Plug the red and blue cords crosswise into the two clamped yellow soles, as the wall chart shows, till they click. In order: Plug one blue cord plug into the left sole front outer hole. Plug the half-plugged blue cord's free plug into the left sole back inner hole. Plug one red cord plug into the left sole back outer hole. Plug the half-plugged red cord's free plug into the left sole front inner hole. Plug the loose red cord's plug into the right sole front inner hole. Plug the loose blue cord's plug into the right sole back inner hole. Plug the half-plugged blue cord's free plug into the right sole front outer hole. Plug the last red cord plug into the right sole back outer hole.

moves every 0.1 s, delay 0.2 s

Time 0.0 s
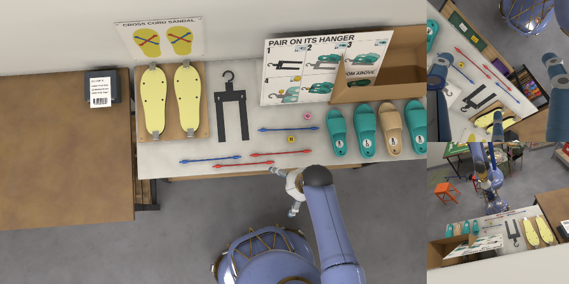C580 R556779265500600501407500463142t500418647i571541647m429541647e559681192

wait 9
R498500500500499500500
R490500498500493500500t500506500i495497500m505497500
R480500497500485500500t500512500i490494500m510494500
R473499496500478499500t500511500i490494500m510494500
R471500495499474499500t500509499i491495499m509495499
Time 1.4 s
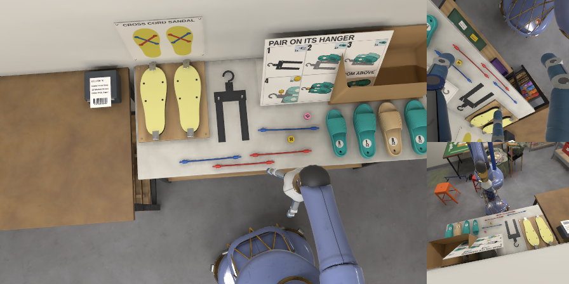C580 R553779265500600501410500456140t500422647i568539647m432539647e559681192

R471500495499472500500t500506500i491495500m509495500
R472500496499472500500t500505500i490495500m510495500
R473500496500472500500t500506500i490494500m510494500
R473500496500472500500t500507500i490494500m510494500
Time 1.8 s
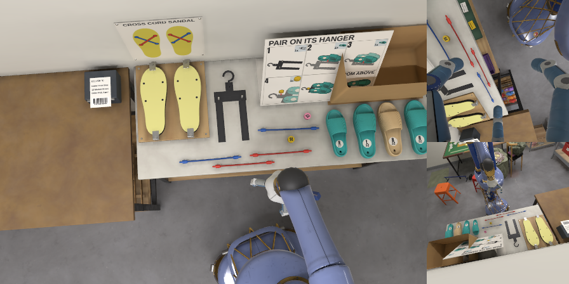C580 R540779263502600500436501423110t500434647i554531647m446531647e557681192

R474500495499473501500t500508500i490494500m510494500
R473500495499472501500t500508500i490494499m510494499
R471499496500472501500t500508500i490494495m510494495
R470499496500474501500t500508500i490494491m510494491
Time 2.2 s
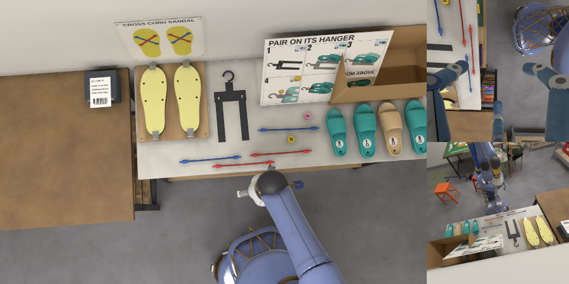C580 R530779261502600500467500406089t500442647i543525647m457525647e556681193

R472500495500478501500t500509500i489494487m511494487
R477500496500483501500t500510496i490494490m510494490
R486500498500490501500t500512492i490495495m510495495
R495500499t500511489i497498499m503498499
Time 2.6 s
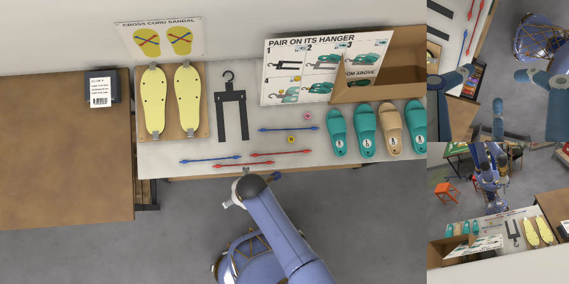C580 R518779260501600500502500400060t500453647i529517636m471517636e554682195

Rt500512490i496497500m504497500
Rt500510494
Rt500508497
Rt500506499
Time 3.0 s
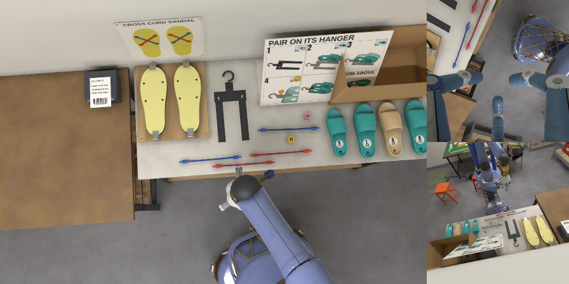C580 R516779259500600500508500400040t500469635i523513633m477513633e553682195

Rt500496502i495498498m505498498
Ri499500500m501500500
Rt500502499 B503501500
B509505500
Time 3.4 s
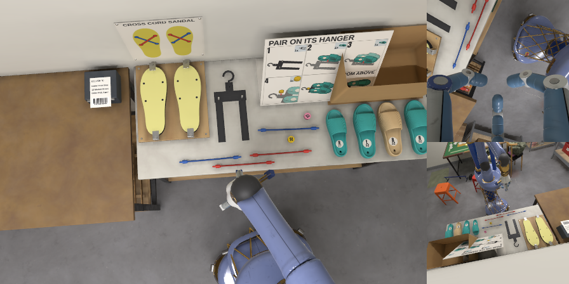C580 R516779259500600500508500400033t500472634i519511632m480511632e553682195

R499500501 B517510500
B525514500
B532517500
B537520499
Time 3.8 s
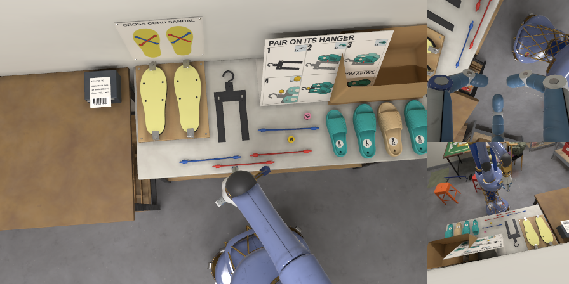C580 R511779263500600500508500400031t500476633i520512633m480512633e550682198

B541523499
B544525499
B545525500
B544524500
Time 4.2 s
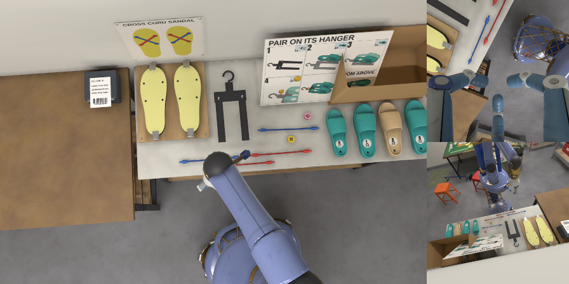C580 R497779274500600500508500400031t500476633i520512633m480512633e537682209

B541523500
B537521499
B531517499
B524513500
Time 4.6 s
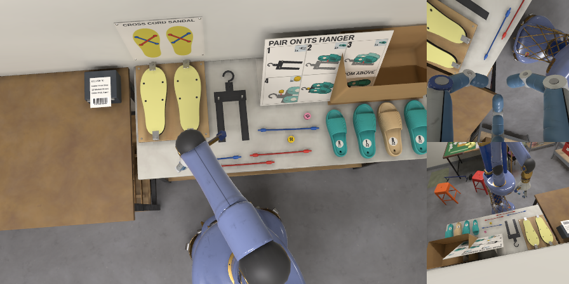C580 R482779287500600500508500400031t500476633i520512633m480512633e521682222

B517509500
hold
hold
hold
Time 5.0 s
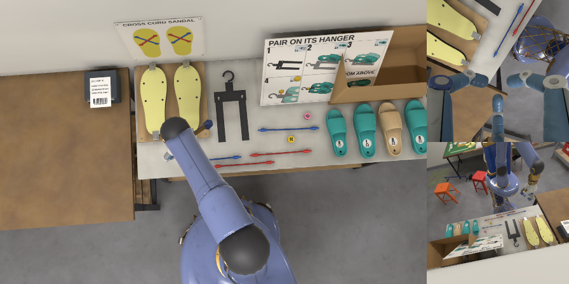C580 R474779294500600500508500400031t500476633i520512633m480512633e511682230

hold
hold
hold
R500514499499500499500
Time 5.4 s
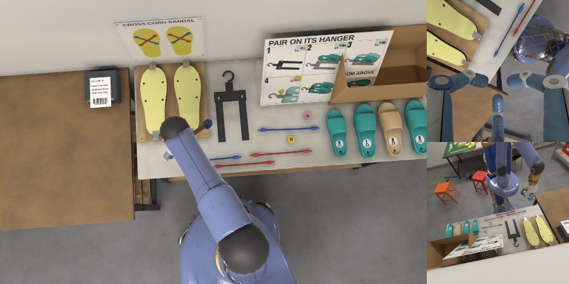C580 R474779294500600500508500400031t500476633i520512633m480512633e511682230

R500529499499499497500
R500542499500498496500
R500549498502498496500
R500553498504498498500
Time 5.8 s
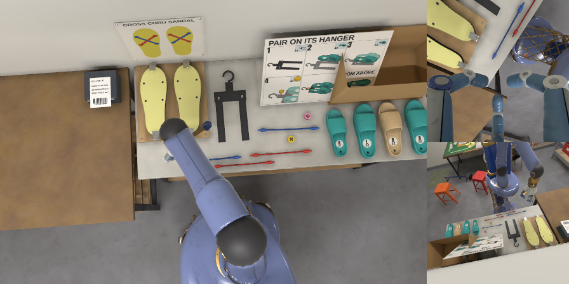C580 R474787294503600499508499400031t500476633i520512633m480512633e510683234

R500553498504498500500
R501552498502500502500
R501550499500501504500
R501543500499502505500
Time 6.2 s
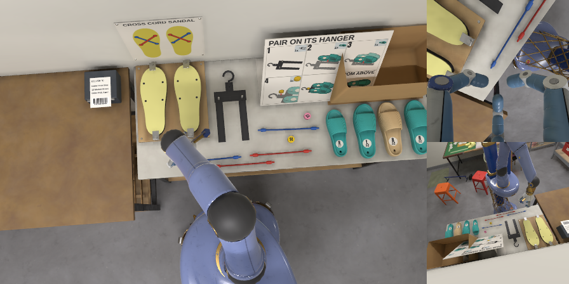C580 R474809293506600502511502401031t500476633i520512633m480512633e506688245

R501532500499503504500
R501518500
R500506500500501501500
hold
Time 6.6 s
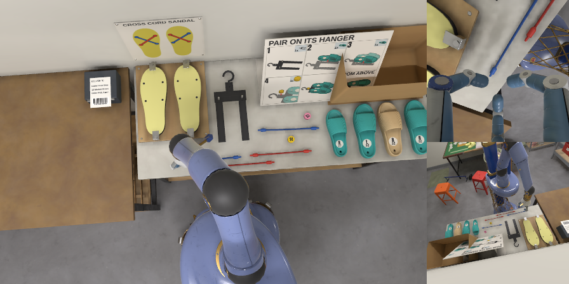C580 R474826293501600500508500400031t500476633i520512633m480512633e503695257

hold
hold
hold
R501512499
R501526497500499500500
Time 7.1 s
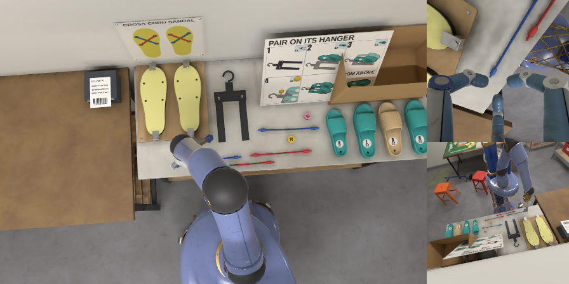C580 R474826293500600500507500400031t500476633i520512633m480512633e503696258

R501538496
R501541496500499500500
R501535497
R500526499
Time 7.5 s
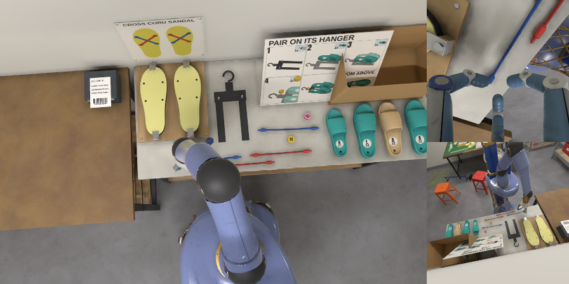C580 R474840292500600500509500400031t500476633i520512633m480512633e497704266

R500516500
R500509500
R501504500
hold
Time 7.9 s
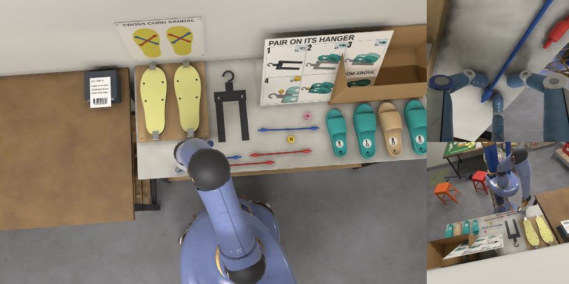C580 R474848291500600500509500400031t500476633i520512633m480512633e494709270

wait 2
R500501500t500503500i497499500m503499500
R500503500t500505500i495497500m504498500
Rm504498500
Rt500504500i496497500m504498500
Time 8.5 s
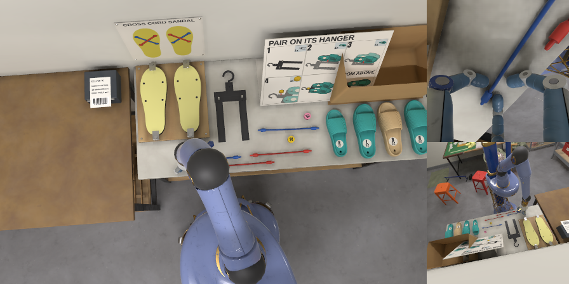C580 R474849292500600500509500400029t500477632i519511633m481511632e493710271

Ri496498500m504498500
Rt500503501i496498501m504498501
Rt500503501i496498501m503498501
Rt500503501i496498501m503498501
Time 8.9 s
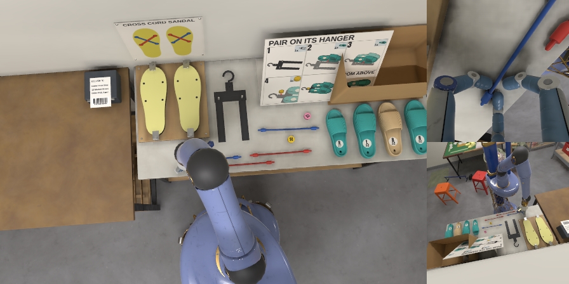C580 R474849292500600500509500400018t500482632i514508632m486509632e493710271

Rt500504500i497498500m504497500
Rt500504500
Rt500504500
R500501499t500500499i498499499m501499499
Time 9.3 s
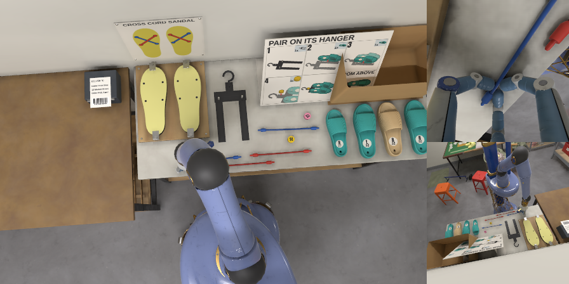C580 R474849292500600500509500400009t500486632i510506632m490506632e493710271

R500496499t500502498i495497497m504497497
R500488499t500505497i492495495m507496495
R500476500
R500468500t500503498i496497497m504498498e513478482
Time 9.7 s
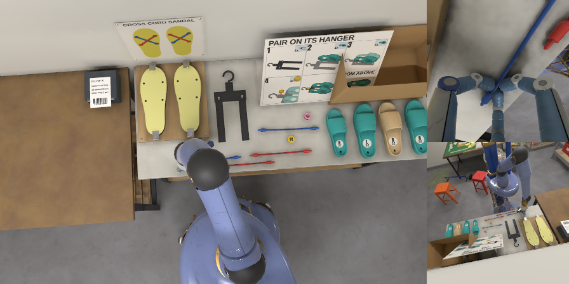C580 R474848291500600500509500400007t500486632i509506632m491505632e493709270

R500467500t500503499i497497498m503498499
R500472500i496497497m503497498
R500484500t500504498i495496496m504497497
R500494500i494496496m505497497
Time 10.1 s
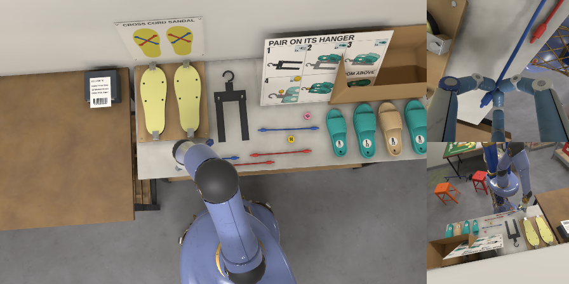C580 R474835291500600501509501400005t500487632i508505632m492505631e498701264

Rt500505497i495496496
hold
hold
hold
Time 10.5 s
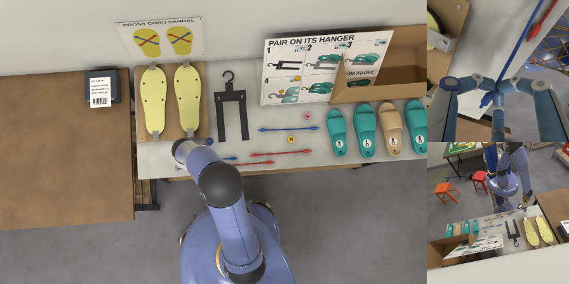C580 R474832291500600500509500400004t500487632i507505632m493505631e500699261

hold
hold
hold
Ri495496496
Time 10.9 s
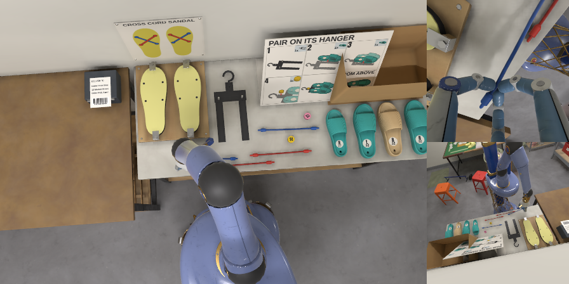C580 R474832291500600500509500400004t500487632i507505632m493505631e500699261

R500500500m505496497
hold
hold
Rt500506497i494496496
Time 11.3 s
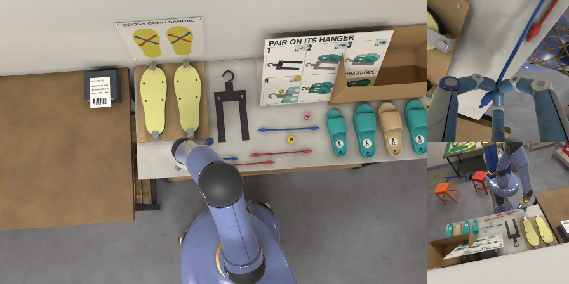C580 R474833291500600500509500400004t500487632i507505632m493505631e500699261

Rm505497496
hold
Rm506496496
Ri494495495
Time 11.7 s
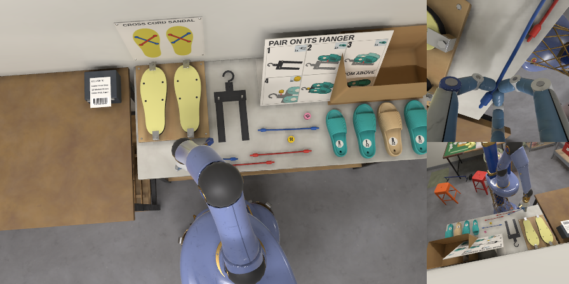C580 R474833291500600500509500400004t500488633i507505632m493505631e500699261

hold
hold
hold
Ri494495496
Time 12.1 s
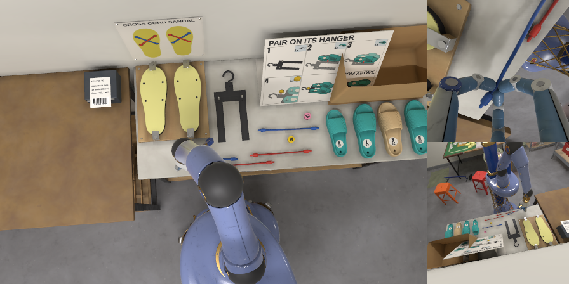C580 R474833291500600500509500400004t500488633i507505632m493505632e500699261

hold
Rm505497497
Ri495496496
Rt500505497
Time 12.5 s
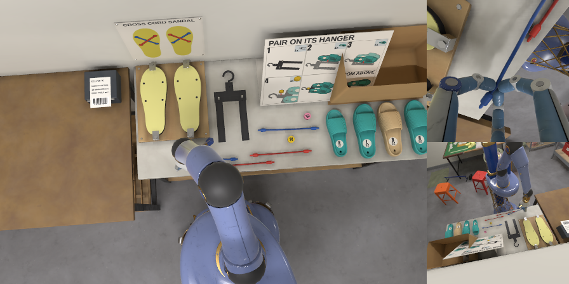C580 R474833291500600500509500400004t500487633i507505632m493505632e500699261

Ri496496496m504497497
Ri496496497
Rt500504498i496497497m503497498
hold
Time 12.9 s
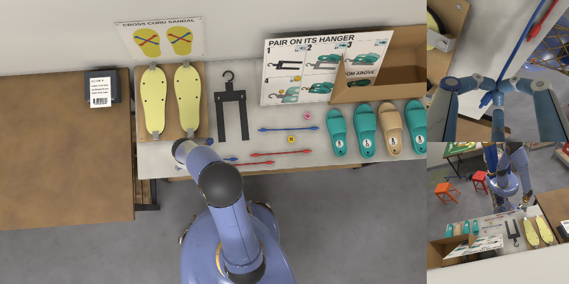C580 R474833291500600500509500400004t500487633i507505633m493505632e500699261

Ri497497497m503498498
hold
R500498501501500500500
R500487507504501501500i498497498
